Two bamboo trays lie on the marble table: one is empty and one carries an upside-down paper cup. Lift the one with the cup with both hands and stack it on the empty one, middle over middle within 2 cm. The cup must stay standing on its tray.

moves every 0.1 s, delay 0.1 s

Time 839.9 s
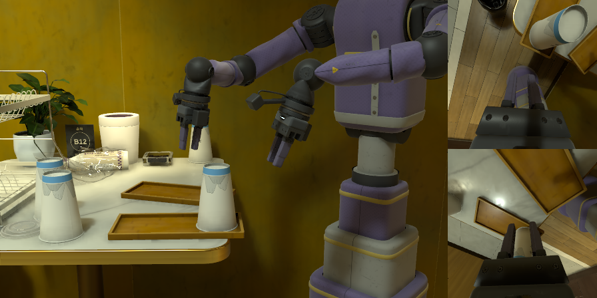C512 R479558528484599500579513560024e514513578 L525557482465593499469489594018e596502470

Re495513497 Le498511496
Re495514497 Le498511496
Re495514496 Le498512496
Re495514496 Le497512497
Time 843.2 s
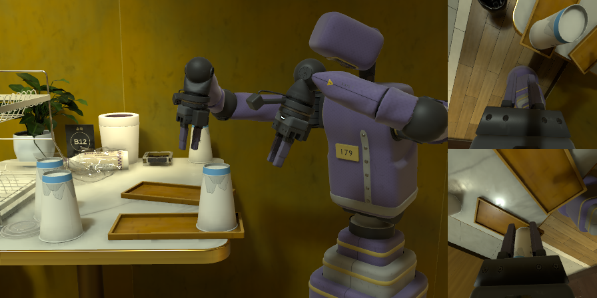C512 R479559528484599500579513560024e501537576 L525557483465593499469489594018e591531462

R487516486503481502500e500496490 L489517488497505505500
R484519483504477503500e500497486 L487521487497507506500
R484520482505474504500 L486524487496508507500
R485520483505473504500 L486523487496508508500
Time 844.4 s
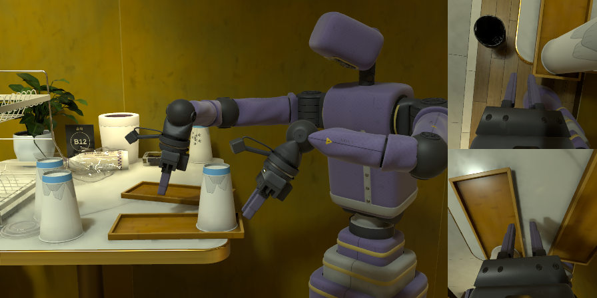C512 R464581511475597499498500600024e502541562 L511581472443582498497500600018e593547461

hold
hold
R504501498 L496502508
R507504496 L491505516
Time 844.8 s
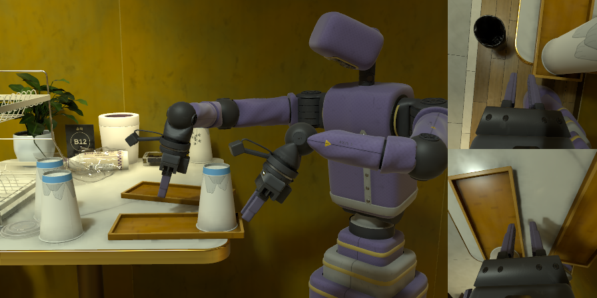C512 R464582511474597500497500600024e502541562 L510581472443582498497500600018e593548461

R507507496 L491507517
R507509497 L494509514
R506511497 L496511510
R504511498 L498512507
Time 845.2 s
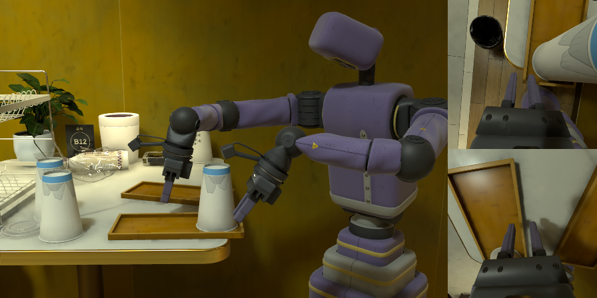C512 R467585509474597500497500600024e502542561 L506584478443582498497500600018e587549464

R503511500 L500512504
R502510501 L501511502
R502509501 L502509500
R502508501 L502507500
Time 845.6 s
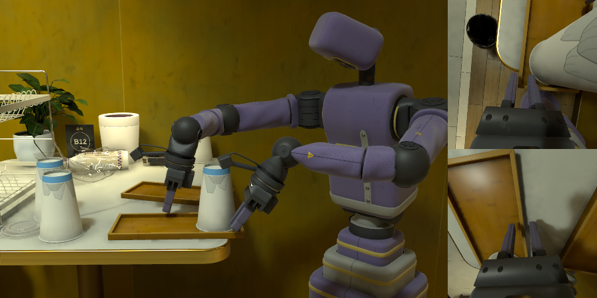C512 R467590508474596500497500600024e502545561 L505589480443582498497500600018e586552466

R502505500 L502505500
R501502500 L502503501
hold
R502500501
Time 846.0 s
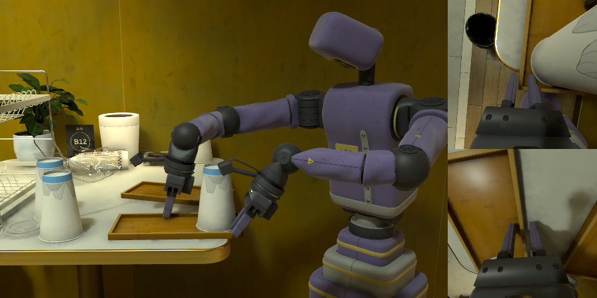C512 R467593508474597500497500600024e502546561 L505593480443582498497500600018e587554466

L501499500
R502499501500500500476 L501499500500501501482
hold
L502499500500500500500
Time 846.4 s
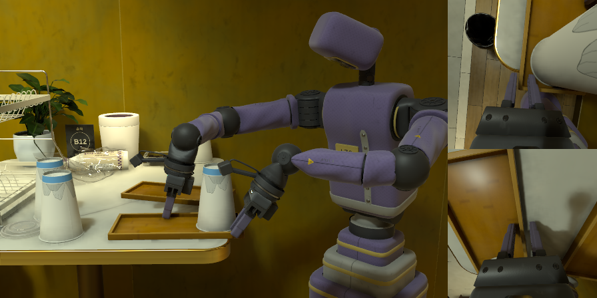C512 R467593508474597500497500600024e502546561 L505593480443582498497500600014e587554466

hold
hold
L502499501
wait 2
R502495500 L502495501
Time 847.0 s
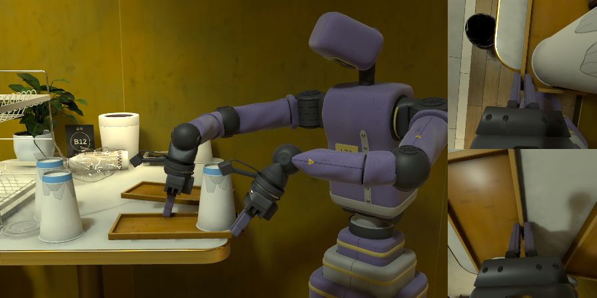C512 R467593509474597500497500600006e502546561 L505593480442582498497500600006e587554466

R502490500 L502491501
R502484501 L502485501
R502481501 L502482501e497488499
R502481500 L502482500
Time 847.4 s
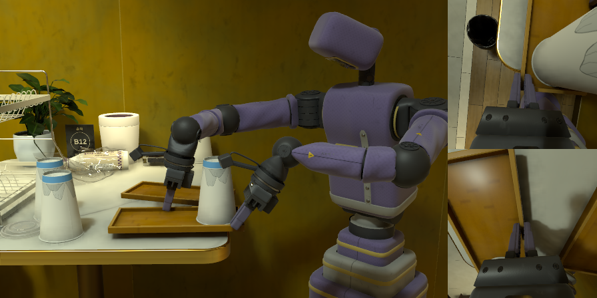C512 R467589509474597500497500600006e502545561 L505588480443582498497500600006e587552465

R502484500 L502485500
R502491500 L502491501
L501497501
hold
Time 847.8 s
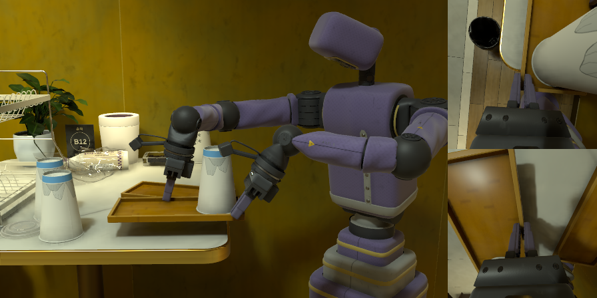C512 R467584508474597500497500600006e502542561 L505583480443582498497500600006e586548465

hold
R502498511500502500500 L500498509500502500500
R502497523500503500500 L498497518500504500500
R502496533499505500500 L497497527500505500500
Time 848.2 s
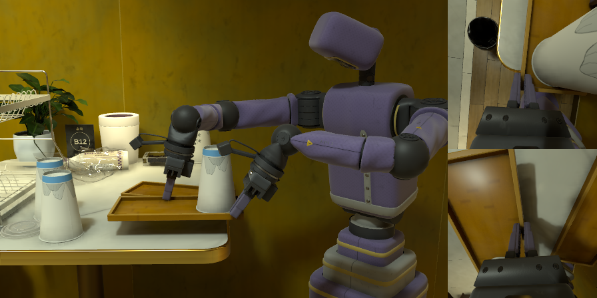C512 R467584512474597500499500600006e502542563 L504583482443582499499500600006e586548465

R503496540500506500500 L496497533500507501500
R502497545500507500500e502497536 L495497537501508501500
R502498548500508499500 L493497539501509501500
R502498549501508499500 L493498540500509501500
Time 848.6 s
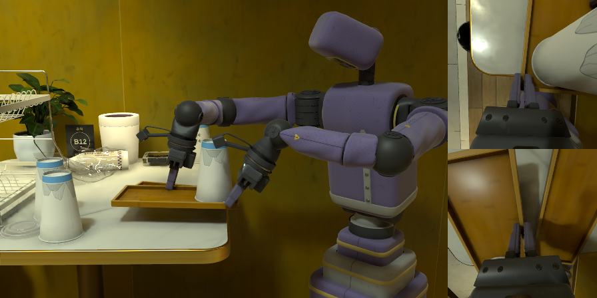C512 R467582530473596501508501600006e501542579 L501582497443582505508500600006e580548469

R502500548501508499500 L493500540500508501500
R502502548500508499500 L493501540500508501500
R503503548500508499500 L493503540500509501500
R503504545500508500500 L493504537501508501500
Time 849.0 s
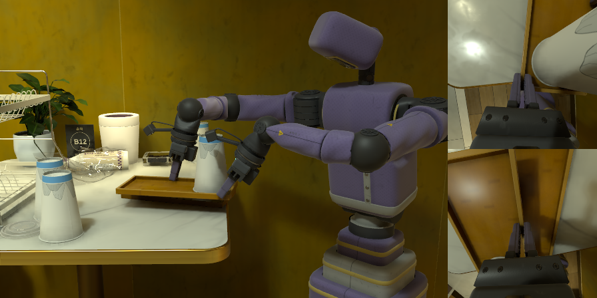C512 R467583548474597504518500598006e506541596 L498583512444582510519500598006e572548478

R502505539500507500500 L494505533501507501500
R502504530501505499500 L496504526500506501500
R502503521501504499500 L498503518500504501500
R502501511 L500501510
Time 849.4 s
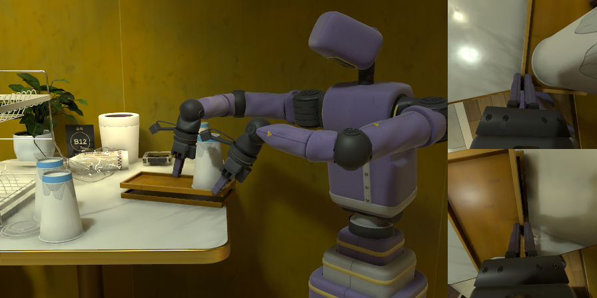C512 R467586567475597507528500596006e513539607 L494585528445582516529500596006e567550487

L501499503
hold
R502499500
R502500500 L502499500
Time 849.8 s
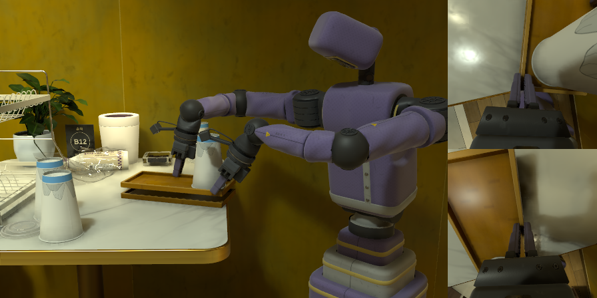C512 R467586568475597508529500596006e514539609 L494586529445582517530500596006e566550489

R502503500 L502503501
R502506500 L502506501
R502506500 L502506500
R502505500 L501505500
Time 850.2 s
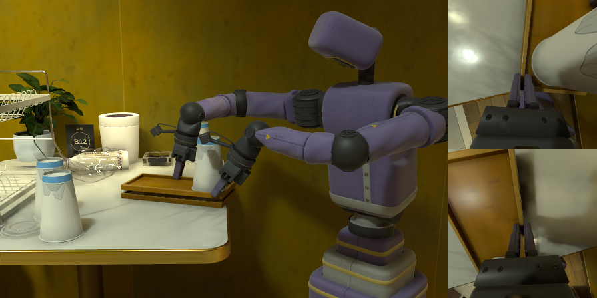C512 R467588568475597508530500596006e514539609 L494588529445582517530500596006e566551489

R501503500 L501504500
R501502500 L502502500
hold
R502499500
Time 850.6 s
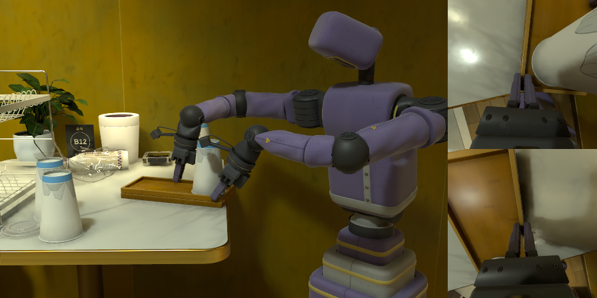C512 R467590568475597508529500596006e514539609 L494589529445582517530500596006e566552489

hold
hold
R502499500500500500518 L502500500500500500512
Le499497501
L502499500
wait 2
